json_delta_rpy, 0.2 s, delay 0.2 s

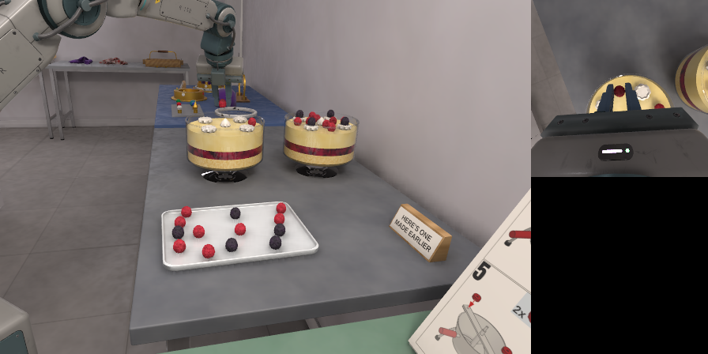R 776 -52 185, 41 19 -89, 43 -90 0, 20. Base. Camera -53 -604 360, 83 42 -37, 46 -89 4

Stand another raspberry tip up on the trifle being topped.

{"arm": {"position": {"x": 0.2, "y": 0.0, "z": -9.1}}}
